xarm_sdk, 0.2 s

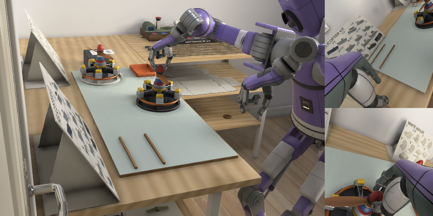R 384 -453 167, 1 1 -100, 65 -76 0, 20, tips 13 29 124, 24 64 125, 6 64 125, -10 43 56. L 462 70 214, 0 0 -100, -65 76 0, 18, tips 15 -25 125, 15 -70 126, 6 -44 74, -10 -40 66. Base. Camera 1300 679 675, -58 -70 -43, -79 62 6
right.set_servo_cartesian([384.3, -453.3, 166.6, 179.7, -0.9, 40.2])
right.set_gripper_position(175)
right.move_thumb(13.0, 29.3, 124.2)
right.move_index(23.7, 63.6, 125.0)
right.move_middle(5.9, 64.5, 124.9)
right.move_ring(-10.0, 43.0, 55.6)
left.set_servo_cartesian([461.7, 70.0, 214.3, -180.0, -0.2, -139.5])
left.set_gripper_position(155)
left.move_thumb(15.0, -24.6, 124.5)
left.move_index(14.9, -70.2, 125.8)
left.move_middle(6.1, -43.9, 74.2)
left.move_ring(-9.8, -40.1, 65.8)
base.move(0.0, 0.0, 0.0)

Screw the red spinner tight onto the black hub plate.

right.set_servo_cartesian([385.5, -452.5, 166.6, 179.7, -0.9, 42.7])
right.set_gripper_position(49)
right.move_thumb(15.0, 35.3, 123.2)
right.move_index(22.7, 60.6, 124.0)
right.move_middle(5.9, 61.5, 123.9)
right.move_ring(-9.9, 42.3, 56.2)
left.set_servo_cartesian([462.1, 70.2, 214.2, -180.0, -0.2, -139.5])
left.set_gripper_position(152)
left.move_thumb(14.9, -24.7, 124.5)
left.move_index(14.7, -69.7, 125.8)
left.move_middle(5.9, -43.3, 73.7)
left.move_ring(-9.8, -40.3, 65.1)
base.move(-0.1, 0.1, 0.0)
